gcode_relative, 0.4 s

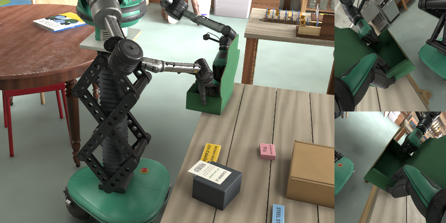R 407 -110 851, 2 3 -100, 13 99 4, 0, tips 15 37 124, 16 56 125, 7 45 63, -10 40 62, -21 39 56. L 428 111 853, 1 -3 -100, 12 99 -3, 4, tips 15 -30 124, 17 -54 126, 7 -44 68, -10 -40 66, -22 -39 59. Base. Camera 608 -1784 1710, -18 86 -48, 97 23 3

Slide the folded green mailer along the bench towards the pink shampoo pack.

T1 G91 G1 X0.2 Y0.0 Z0.4 A0.0 B0.0 C0.0 S0.6
T1 M100 (middle) 0.0 0.5 -1.3
T1 M100 (ring) 0.1 0.4 -3.1
T1 M100 (little) -0.5 0.3 -2.2
T2 G91 G1 X0.0 Y0.0 Z0.0 A0.0 B0.0 C0.0 S0.0
T2 M100 (thumb) 2.1 -18.2 -6.0
T2 M100 (index) 2.5 15.7 -8.2
T2 M100 (middle) 0.3 -0.5 -8.0
T2 M100 (ring) 0.1 0.3 -3.2
T2 M100 (little) 0.6 -0.7 -2.3
